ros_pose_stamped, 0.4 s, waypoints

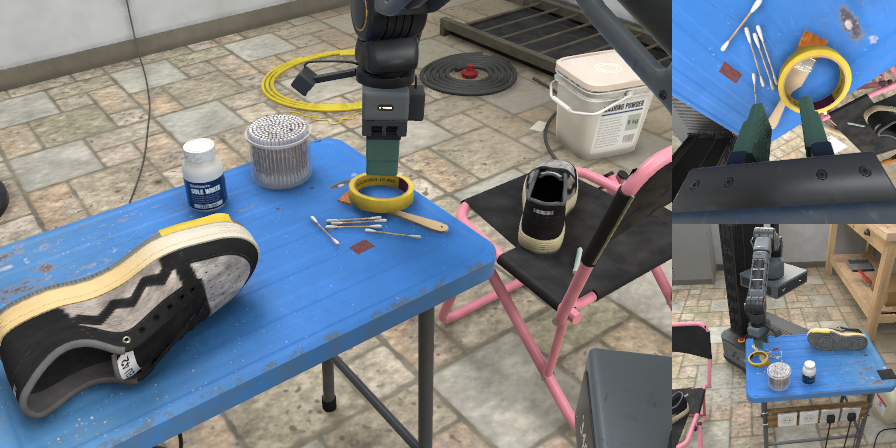R 394 -468 82, 3 8 -100, 18 -98 -8, 32. Camera 270 312 528, 19 -80 -57, -98 -21 -4
pose: {position: {x: 0.3945, y: -0.4683, z: 0.0822}, orientation: {x: -0.995, y: -0.088, z: -0.020, w: 0.041}}
gripper: {position: 0.0320}

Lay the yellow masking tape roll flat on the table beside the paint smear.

pose: {position: {x: 0.3935, y: -0.4695, z: 0.0494}, orientation: {x: -0.995, y: -0.088, z: -0.021, w: 0.038}}
